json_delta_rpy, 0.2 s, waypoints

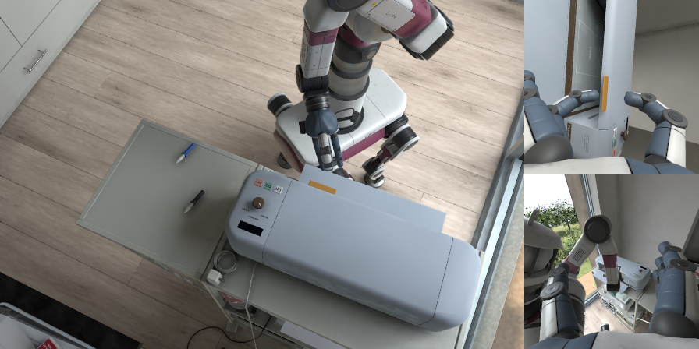R 288 -79 1497, 20 98 -7, 98 -20 -3, 126, tips 0 -75 145, 23 74 147, 0 74 147, -23 74 147. L 392 358 1079, 33 85 -40, 38 27 88, 34, tips 0 27 129, 23 -102 129, 0 -25 131, -23 -103 129. Camera 762 695 2092, -20 -37 -91, -85 53 -3

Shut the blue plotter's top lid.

{"right": {"position": {"x": 0.3, "y": -0.1, "z": -0.2}}, "left": {"position": {"x": 0.4, "y": -0.2, "z": 25.9}, "rotation": {"roll": -0.4, "pitch": 0.6, "yaw": -0.7}, "thumb": {"thumb_x": 0.0, "thumb_y": 0.3, "thumb_z": 0.2}, "index": {"index_x": 0.0, "index_y": -0.1, "index_z": -0.1}, "middle": {"middle_x": 0.0, "middle_y": 0.1, "middle_z": 0.2}, "ring": {"ring_x": 0.0, "ring_y": 0.3, "ring_z": 0.6}}}
